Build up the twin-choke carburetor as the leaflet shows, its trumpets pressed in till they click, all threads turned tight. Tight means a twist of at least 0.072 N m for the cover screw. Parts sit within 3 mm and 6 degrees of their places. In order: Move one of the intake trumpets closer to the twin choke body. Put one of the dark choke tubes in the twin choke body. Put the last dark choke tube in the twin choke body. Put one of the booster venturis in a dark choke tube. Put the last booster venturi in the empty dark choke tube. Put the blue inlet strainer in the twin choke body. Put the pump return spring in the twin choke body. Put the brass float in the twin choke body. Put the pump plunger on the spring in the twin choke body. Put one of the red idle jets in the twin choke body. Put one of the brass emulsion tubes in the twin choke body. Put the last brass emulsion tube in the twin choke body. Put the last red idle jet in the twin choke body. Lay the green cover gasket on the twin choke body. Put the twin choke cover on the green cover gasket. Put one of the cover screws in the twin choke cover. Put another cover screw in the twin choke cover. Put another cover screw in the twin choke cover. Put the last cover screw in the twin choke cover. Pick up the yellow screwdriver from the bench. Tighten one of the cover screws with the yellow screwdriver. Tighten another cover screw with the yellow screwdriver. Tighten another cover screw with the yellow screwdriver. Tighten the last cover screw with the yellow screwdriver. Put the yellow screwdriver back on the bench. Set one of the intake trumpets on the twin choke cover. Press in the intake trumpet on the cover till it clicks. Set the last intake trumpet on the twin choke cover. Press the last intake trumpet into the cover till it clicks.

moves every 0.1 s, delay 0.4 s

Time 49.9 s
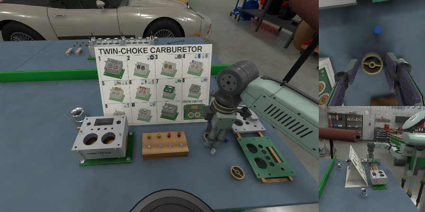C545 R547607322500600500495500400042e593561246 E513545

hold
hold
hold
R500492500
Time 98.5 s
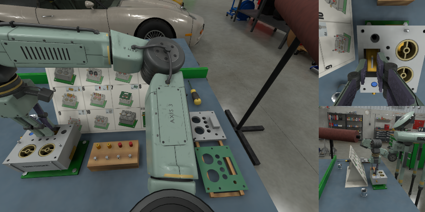C545 R415583312500600500507500400018e502540330 E513545

R553493504e551503493
R556496504e553508492
R555499504e551513491
R556503505e553514486
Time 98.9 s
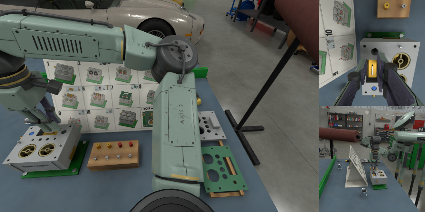C545 R426577313499600500507500400018e515540329 E513545

R556505505e556505475
R555506504e555504470
R555507504e554503464
R555508506e553501457
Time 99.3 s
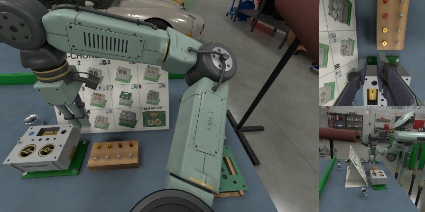C545 R450576315499600500507500400018e539545324 E513545

R555508508e549501452
R554508511e543501450
R553508515e536499450
R552508519e529502456
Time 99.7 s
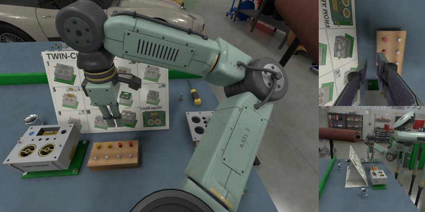C545 R474579317499600500507500400018e563546309 E513545

R551509521e522502461
R550509523e517502465
R549508525e513505473
R548508526e509500476
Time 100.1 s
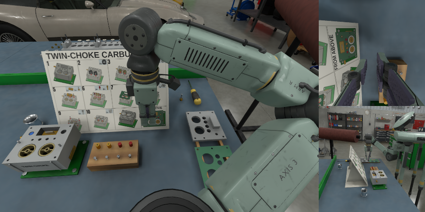C545 R497582323499600500507500400018e579547288 E513545

R543510532e504499487
R533511540e499504506
R518511548e493506525
R504511554e487504537
